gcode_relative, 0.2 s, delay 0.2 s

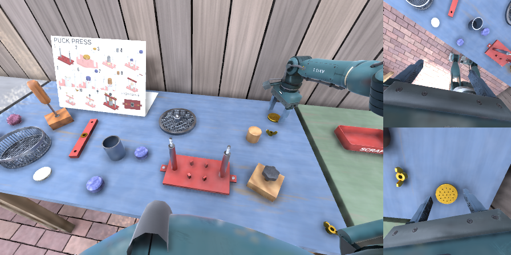R 571 -468 877, 0 1 -100, 100 0 0, 74. L 340 306 1184, -1 -1 -100, 0 -100 1, 110. Base. Camera 109 -15 1327, 70 -13 -71, -18 -98 0

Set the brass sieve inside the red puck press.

T1 G91 G1 X-0.1 Y0.8 Z-1.1
